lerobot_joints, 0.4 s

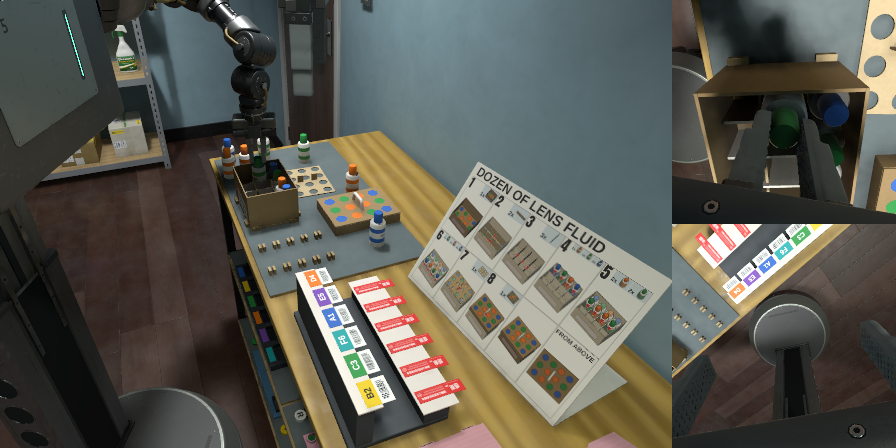R joints 151 -3 -146 91 -27 60 -173, 521 -82 562, 0 0 -100, 0 -100 0, 110. L joints 68 84 -103 119 -60 -18 42, 286 504 134, 0 0 -100, 98 20 0, 21. Torso joints 886. Base. Camera 599 -632 730, -7 81 -58, 100 9 1
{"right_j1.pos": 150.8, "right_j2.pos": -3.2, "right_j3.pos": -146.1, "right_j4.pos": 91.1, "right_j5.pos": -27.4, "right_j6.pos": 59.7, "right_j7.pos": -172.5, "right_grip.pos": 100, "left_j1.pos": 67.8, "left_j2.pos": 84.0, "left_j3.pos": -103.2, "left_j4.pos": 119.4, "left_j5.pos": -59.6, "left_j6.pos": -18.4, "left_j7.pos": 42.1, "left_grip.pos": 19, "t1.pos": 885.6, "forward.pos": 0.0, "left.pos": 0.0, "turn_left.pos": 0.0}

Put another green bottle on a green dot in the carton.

{"right_j1.pos": 150.9, "right_j2.pos": -3.1, "right_j3.pos": -146.1, "right_j4.pos": 91.2, "right_j5.pos": -27.4, "right_j6.pos": 59.6, "right_j7.pos": -172.5, "right_grip.pos": 100, "left_j1.pos": 63.9, "left_j2.pos": 81.7, "left_j3.pos": -104.8, "left_j4.pos": 116.0, "left_j5.pos": -53.9, "left_j6.pos": -19.8, "left_j7.pos": 39.6, "left_grip.pos": 32, "t1.pos": 885.6, "forward.pos": 0.0, "left.pos": 0.0, "turn_left.pos": 0.0}
